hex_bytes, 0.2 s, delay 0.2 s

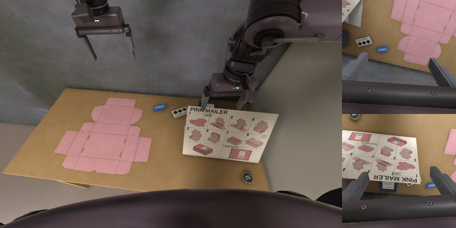R 164 367 287, -1 100 0, -100 -1 -7, 110. L -183 255 402, -1 100 0, -100 -1 -7, 110. Base. Camera 803, -1 82 57, 100 1 0

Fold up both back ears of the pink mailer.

7F98167FF8098068000007F9817804800800800000954A4688B
